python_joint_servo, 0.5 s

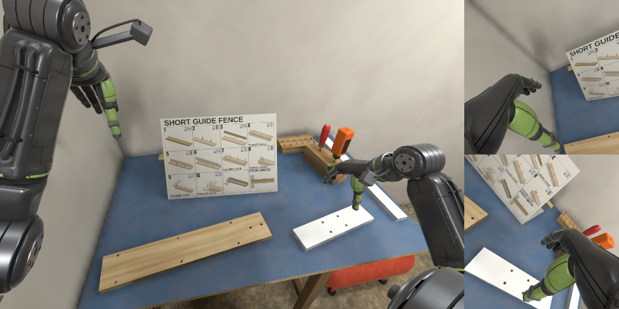R joints -17 43 49 117 59 -89 -9, 330 -510 973, 0 0 -100, 100 -5 0, 92, tips 15 -7 124, 21 100 125, 4 101 125, -12 101 122, -28 101 104. L joints 80 -8 -30 74 17 -116 35, 574 -3 1220, 0 0 -100, -100 0 0, 96, tips 15 12 123, 21 -106 124, 4 -106 125, -13 -107 122, -28 -104 102. Torso joints 470. Base. Camera 99 -42 1450, 69 -35 -63, -45 -89 0
right.servo_j([-0.297, 0.745, 0.849, 2.036, 1.027, -1.547, -0.153])
right.gripper.move(0.092)
right.move_thumb(0.015, -0.007, 0.124)
right.move_index(0.021, 0.100, 0.125)
right.move_middle(0.004, 0.101, 0.125)
right.move_ring(-0.012, 0.101, 0.122)
right.move_little(-0.028, 0.101, 0.104)
left.servo_j([1.404, -0.140, -0.523, 1.299, 0.288, -2.016, 0.607])
left.gripper.move(0.096)
left.move_thumb(0.015, 0.012, 0.123)
left.move_index(0.021, -0.106, 0.124)
left.move_middle(0.004, -0.106, 0.125)
left.move_ring(-0.013, -0.107, 0.122)
left.move_little(-0.028, -0.104, 0.102)
torso.move(0.470)
base.move(0.000, 0.000, 0.000)

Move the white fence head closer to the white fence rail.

right.servo_j([-0.358, 0.572, 0.756, 1.875, 0.918, -1.285, -0.346])
right.move_thumb(0.015, -0.006, 0.124)
right.move_ring(-0.013, 0.101, 0.122)
left.servo_j([1.405, -0.140, -0.523, 1.298, 0.288, -2.015, 0.606])
